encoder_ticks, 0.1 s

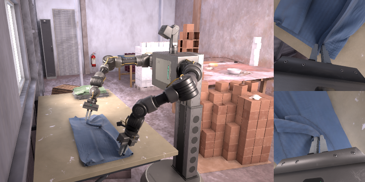R joints 91 18 -121 76 -36 -4 -105, 680 -127 843, 37 24 -90, 91 -29 30, 7. L joints 90 52 -118 92 -40 -2 -124, 585 369 830, 30 -22 -93, -92 -32 -22, 13. Torso joints 735. Base. Camera 914 1344 1467, -38 -88 -27, -92 39 0
3085,2252,666,2918,1633,1999,858,7,3070,2640,708,3094,1591,2020,639,13,735,0,0,2048

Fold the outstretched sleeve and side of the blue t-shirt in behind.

3081,2243,666,2893,1635,2013,850,24,3071,2628,704,3073,1593,2033,636,24,737,0,0,2048
